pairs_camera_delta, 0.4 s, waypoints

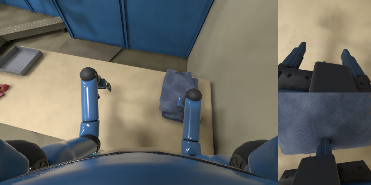R 278 108 845, 2 41 91, 97 20 -12, 0. L -239 -22 822, 0 27 96, 100 0 0, 94. Base. Head 0 60. Camera 1685, 0 -50 -87

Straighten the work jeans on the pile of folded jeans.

R: position x=-1 y=+3 z=+3 rotation rx=-0.2 ry=-0.1 rz=+0.1 grip=+4 | L: position x=+0 y=+0 z=+0 | base forward=+0 left=+0 turn_left=+0.0 | head pan=-0.1 tilt=+0.0
